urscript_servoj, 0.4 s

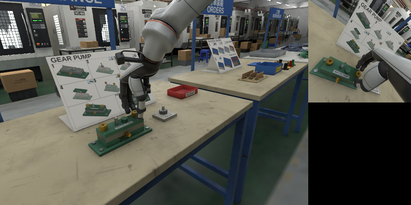R joints -20 21 106 -38 22 38, 680 211 83, 2 0 -100, 100 7 2, 40, tips 21 36 177, 34 97 178, 9 98 178, -14 57 93, -31 56 85. Torso joints 467. Camera 150 441 336, 80 -47 -36, -52 -86 -4
servoj([-0.3564, 0.3587, 1.8483, -0.6601, 0.3894, 0.6677])
rq_move(180)
set_thumb([0.021, 0.036, 0.177])
set_index([0.034, 0.097, 0.178])
set_middle([0.009, 0.098, 0.178])
set_ring([-0.014, 0.057, 0.093])
set_little([-0.031, 0.056, 0.085])
set_torso([0.467])

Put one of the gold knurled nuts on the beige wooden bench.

servoj([-0.3560, 0.3592, 1.8476, -0.6582, 0.3898, 0.6646])
rq_move(204)
set_thumb([0.021, 0.043, 0.177])
set_index([0.034, 0.089, 0.178])
set_middle([0.009, 0.090, 0.178])
set_little([-0.031, 0.056, 0.084])
